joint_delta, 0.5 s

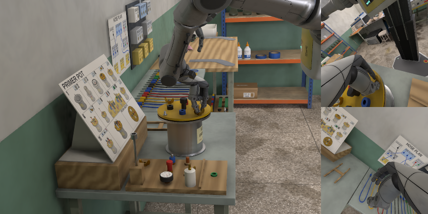R joints 71 95 -72 114 -105 52 -136, 562 -372 302, 0 0 -100, 100 1 0, 44, tips 14 20 134, 26 81 135, 7 81 136, -11 44 71. L joints 105 49 -136 102 -10 41 58, 495 105 187, 0 0 -100, 60 80 0, 0, tips 17 -42 133, 16 -69 136, 7 -47 74, -11 -45 66. Torso joints 812. Base. Camera 365 1463 687, 18 -92 -34, -98 -17 -6

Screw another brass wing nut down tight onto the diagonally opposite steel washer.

R500499500500499500501501t500500500i500500500m500500500r500500500 L475548535542470408627509t498510501i500499499m500501505r500501505 B500500500
